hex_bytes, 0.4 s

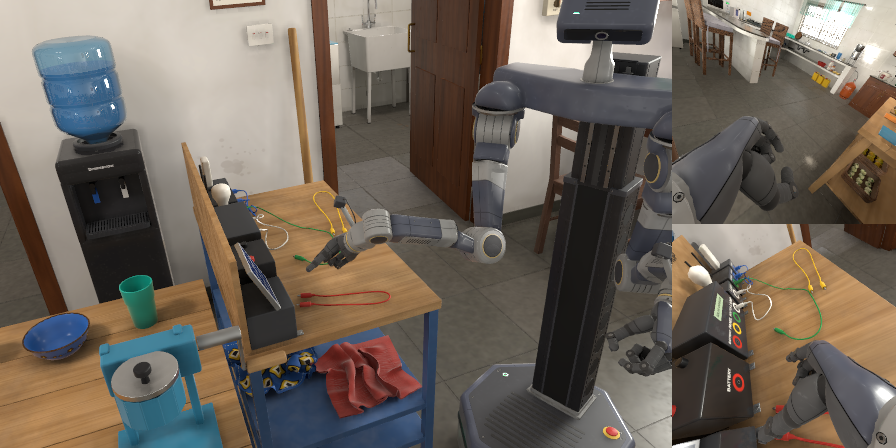R -98 729 1179, -81 58 -11, 11 34 94, 71, tips 15 -12 123, 16 103 125, 7 43 75, -10 40 66, -21 39 59. L 452 664 709, -82 57 3, 3 0 100, 12, tips 17 -28 107, 18 -67 107, 6 -43 74, -10 -40 66, -22 -40 59. Base. Camera 815, -3 46 89, 100 6 0

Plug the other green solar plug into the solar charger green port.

81E8478097A480D8154EC7F883080B7F37B28118008008008008008008008008007FC7F9802800800800DDC800800800800800800800800800800800800800800800800800800
